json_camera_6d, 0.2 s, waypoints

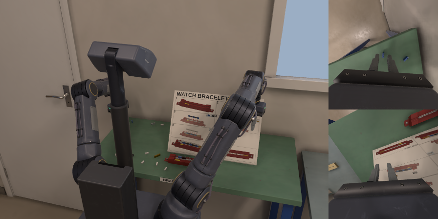R 371 74 1346, 3 88 47, -85 -22 48, 23. L -247 67 1716, 3 88 47, 71 -35 61, 23. Base. Camera 887, -3 -88 -47
{"right": {"position": [0.371, 0.074, 1.346], "rotation": [-0.526, 0.414, -0.743, -0.849, -0.220, 0.479], "gripper": 0.023}, "left": {"position": [-0.247, 0.067, 1.716], "rotation": [-0.706, -0.314, 0.635, 0.707, -0.350, 0.614], "gripper": 0.023}, "base": [0.000, 0.000, 0.000]}

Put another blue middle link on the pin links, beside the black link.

{"right": {"position": [0.371, 0.074, 1.346], "rotation": [-0.527, 0.413, -0.743, -0.849, -0.220, 0.479], "gripper": 0.023}, "left": {"position": [-0.247, 0.069, 1.717], "rotation": [-0.709, -0.312, 0.632, 0.704, -0.351, 0.617], "gripper": 0.023}, "base": [0.000, 0.000, 0.000]}
